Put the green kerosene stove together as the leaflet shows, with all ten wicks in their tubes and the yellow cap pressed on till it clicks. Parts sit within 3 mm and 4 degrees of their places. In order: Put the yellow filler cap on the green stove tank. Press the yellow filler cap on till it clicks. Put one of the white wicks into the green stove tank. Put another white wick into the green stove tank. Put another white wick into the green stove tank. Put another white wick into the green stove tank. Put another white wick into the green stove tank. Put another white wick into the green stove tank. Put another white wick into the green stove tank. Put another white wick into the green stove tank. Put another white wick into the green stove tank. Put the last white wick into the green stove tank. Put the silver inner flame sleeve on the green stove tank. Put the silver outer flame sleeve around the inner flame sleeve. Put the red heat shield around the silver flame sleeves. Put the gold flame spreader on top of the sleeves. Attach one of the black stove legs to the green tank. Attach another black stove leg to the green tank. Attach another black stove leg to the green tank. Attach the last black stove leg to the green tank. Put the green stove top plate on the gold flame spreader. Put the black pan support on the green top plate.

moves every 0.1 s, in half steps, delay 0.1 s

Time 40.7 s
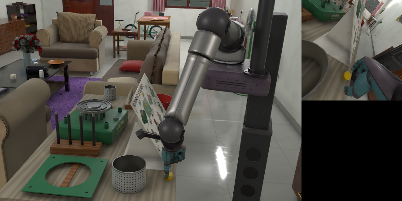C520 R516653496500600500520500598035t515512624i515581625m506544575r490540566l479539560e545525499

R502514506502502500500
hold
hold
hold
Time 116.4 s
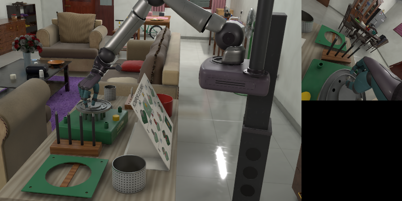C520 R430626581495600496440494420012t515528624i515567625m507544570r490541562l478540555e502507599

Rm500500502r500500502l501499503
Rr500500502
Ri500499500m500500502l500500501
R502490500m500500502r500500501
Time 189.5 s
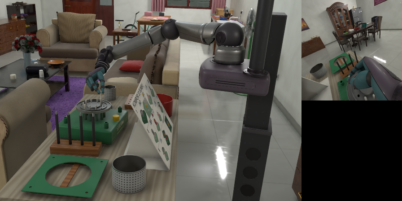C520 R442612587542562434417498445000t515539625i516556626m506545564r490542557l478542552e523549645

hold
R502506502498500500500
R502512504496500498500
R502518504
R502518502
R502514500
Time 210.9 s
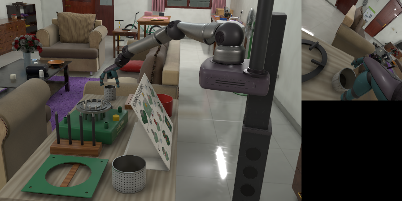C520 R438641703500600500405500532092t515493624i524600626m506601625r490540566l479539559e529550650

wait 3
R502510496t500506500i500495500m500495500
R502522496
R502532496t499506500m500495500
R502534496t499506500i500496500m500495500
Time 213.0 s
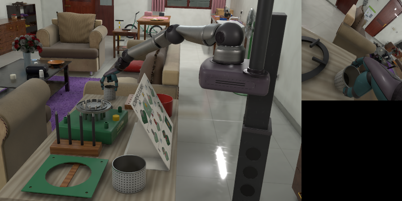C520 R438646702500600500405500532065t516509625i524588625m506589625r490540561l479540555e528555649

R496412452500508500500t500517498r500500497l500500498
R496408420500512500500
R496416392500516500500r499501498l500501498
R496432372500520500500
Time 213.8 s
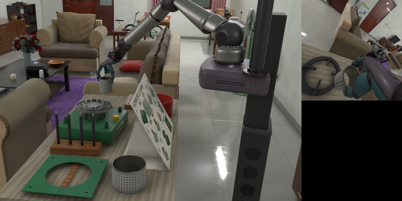C520 R436625674500600500411500546065t515508624i524588625m506589625r490541557l478541552e522516637

R496448358500524500500t500517499r500502499l500501499
R494448358500524500500
R494448358500524500500
R492448358500524500500
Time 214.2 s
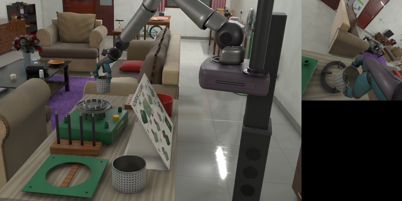C520 R435617649500600500419500558065t515508624i524588625m506589625r490543556l478542551e509498604

R494448358500524500500
R492450358500524500500
R492450356500524500500
R492450356500524500500
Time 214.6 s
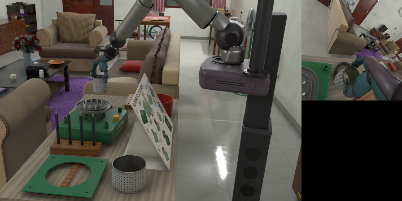C520 R434610630499600500426500567065t515508624i524588625m506589625r490543556l478542551e507494582

R492450356500524500500
R494450358500522498500
R494456364500522500500
R496474380500518500500e532518392
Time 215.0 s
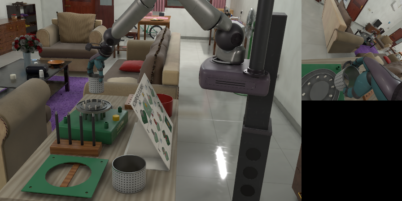C520 R433603608500600500435500576065t515508624i524588625m506589625r490543556l478542551e510494555

R496498402500516500500e520528416
R498534434
R500560462
R502566482500504500500
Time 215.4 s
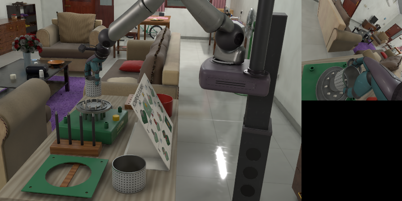C520 R432603593500600500441500581065t515508624i524588625m506589625r490543556l478542551e514498540

R502558494500502500500
R504538498
hold
hold
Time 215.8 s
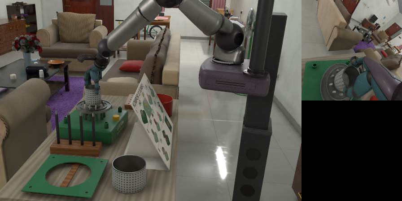C520 R432612592500600500442500582065t515508624i524588625m506589625r490543556l478542551e511505537

hold
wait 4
R504498504
hold
hold
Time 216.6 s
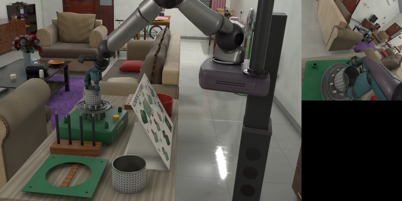C520 R432613592500600500442500582065t515508624i524588625m506589625r490543556l478542551e511505537

R502498504
hold
R502498502
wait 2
R504504500
R504512500
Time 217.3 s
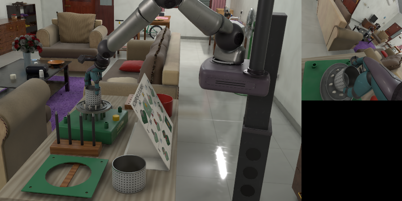C520 R432613592500600500442500582065t515508624i524588625m506589625r490543556l478542551e511505537

R504516500
R502518500
hold
hold
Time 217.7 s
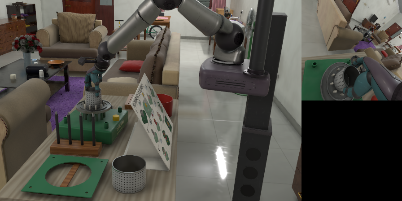C520 R433615592500600500442500582065t515508624i524588625m506589625r490543556l478542551e510506537

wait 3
Rt500509500i500496500m500495500
Rt500501500i500500501m500500501
Rt500498500i500502500m500502500
Rt500496500i500504500m500504500
Rt500489500i500510500m500510500r500499502l500499501
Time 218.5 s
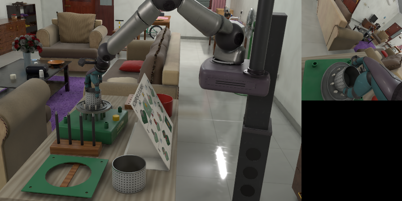C520 R432616592500600500442500582068t515506624i524589626m506590626r490543556l478542551e510507537

Ri500508500m500508500r500496504l501497503
Ri500504500m500504500r500499505l501498506
Rt500499500r500499503l501498505
Rm500499500r500501505l500500502
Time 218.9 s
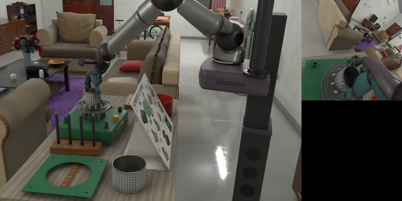C520 R433616592500600500442500582087t515496624i524598626m506598626r490540559l478540554e510507537

Rl500500502
R504490502
R504474502r500500502
R504448502l501500502
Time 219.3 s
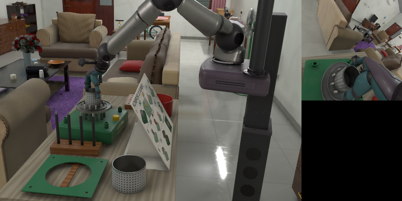C520 R433615592500600500442500582087t515496624i524598626m506598626r490541564l478539558e510506537

R502422502r500499501
R502412502r500499501
R502420500
R504440500
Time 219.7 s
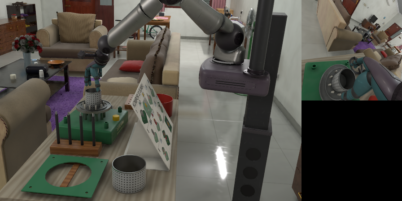C520 R433605592500600500442500582087t515496624i524598626m506598626r490540566l479539559e515499538

hold
hold
hold
R502496502
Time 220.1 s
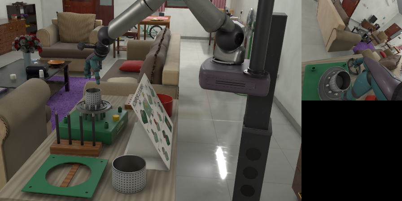C520 R433599592500600500442500582087t515496624i524598626m506598626r490540566l479539559e516496539

hold
hold
B499503500
B497513500
B495528500
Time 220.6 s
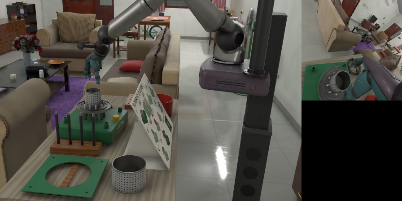C520 R433599592500600500442500582087t515496624i524598626m506598626r490540566l479539559e516496538

B492541500
B490550501
B489555501
B489554501
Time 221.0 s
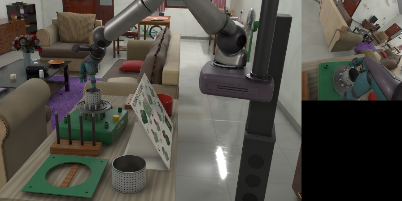C520 R430599573500600500442500581087t515496624i524598626m506598626r490540566l479539559e515496523

B490549500
B492539500
B494527500
B497513500
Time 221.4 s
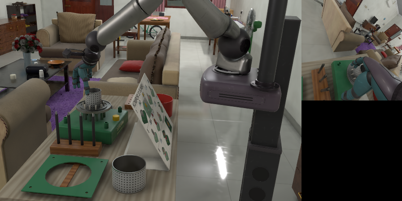C520 R428599553500600501442500581087t515496624i524598626m506598626r490540566l479539559e512496502

hold
hold
hold
hold
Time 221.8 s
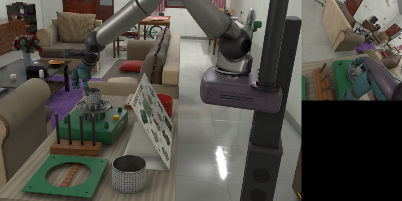C520 R428599553500600500442500581087t515496624i524598626m506598626r490540566l479539559e512496499

hold
hold
hold
hold
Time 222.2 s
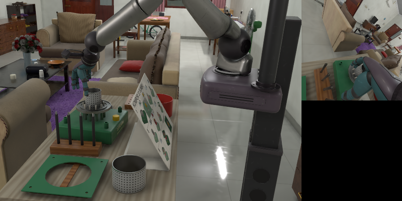C520 R428599552500600500442500581087t515496624i524598626m506598626r490540566l479539559e512496499

Ri500501499
Rt500493499i499508497m500504499r500500503
Rt499482494i498520490m499515494r499505523l501497509
Rt499474488i498525486m498520491r497535546l498513536
Rt500476484i498523485m498527485r493576538l493552543
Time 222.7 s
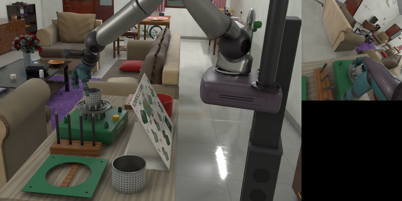C520 R428599552500600500442500581096t514488623i523606622m506603624r491540573l479538562e512496499

Rt499485488r497583513l487583515
Rt500494493m499511492r501555492l492571489
Rt501498497l498534482
Rm500501499r502507496l502509491
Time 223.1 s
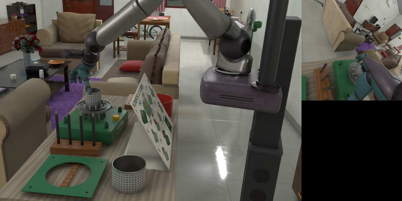C520 R428599552500600500442500581096t514464607i521629607m504630609r486627607l468619590e512496499

R504496498t501504504i500495504m500495504r501498503l502499501
R506490490
R508490474500502500500i500495504m500495504r500495504
R514502450500506500500t500503503i500501500m500501500r500497502
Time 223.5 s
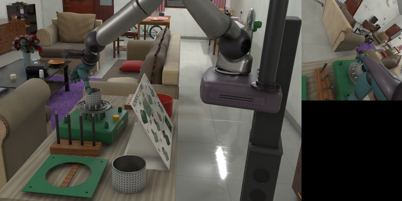C520 R428599551500600500442500581096t515467610i521626610m504626611r488627608l471621588e512496498

R520522424500508500500t500503502i500499501m500499500
R526540400500510500500i500498502m500498502r500499501
R532552384500512500500m500498501
R542556378500512500500t500498499i500499501m500499502
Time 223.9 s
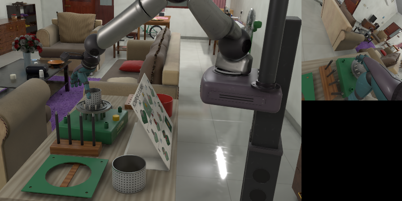C520 R430601541500600500445500583096t515470612i521624612m504624613r488624610l471620589e515499491

R552556378500512500500t500501501i500498501m500499500
R566554382500512500500t500506504i500496502m500498501
R578554388500512500500t500501500i500500499m500500501
R590552394500510500500i500502499m500501500
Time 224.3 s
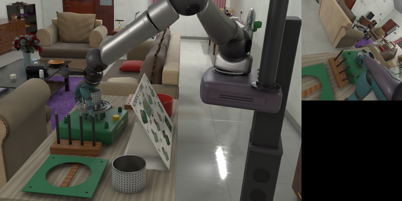C520 R439611520500600500451500587096t515473614i521620614m504622614r488624610l471620589e525507475

R598548400500510500500t500497498
R604544406500510500500
R610544412500510500500t500499500
R614542416500508500500
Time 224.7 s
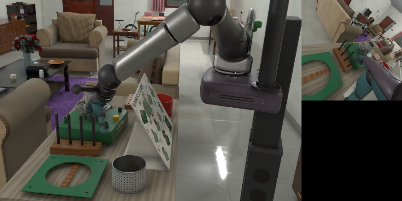C520 R454618505500600501456499590096t515471613i521623613m504624614r488624610l471620589e538512464

R614542418498508500500
R610546422498508500500
R598554430500508498500
R576572446500506498500
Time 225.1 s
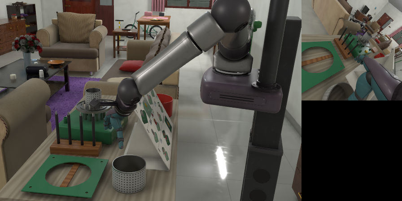C520 R471625492499600500460500592096t515470613i521623613m504624614r488624610l471620589e552515458

R552582464
R530576482
R514560492
hold
